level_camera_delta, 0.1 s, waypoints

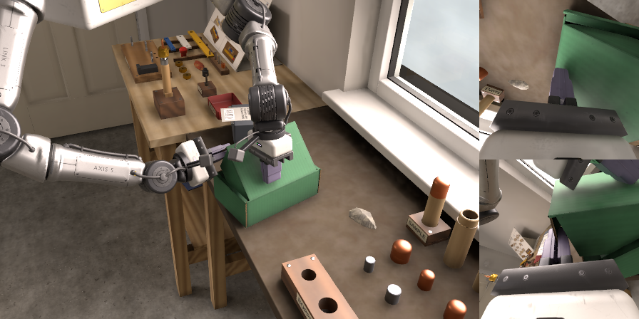R -41 608 895, 83 0 56, 40 69 -60, 2. L 66 629 828, 8 99 -12, -55 14 82, 0. Base. Camera 738, -1 58 82, 100 1 0

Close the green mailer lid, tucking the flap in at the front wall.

R498498502509500506510 L500502500500500500502 B500500500
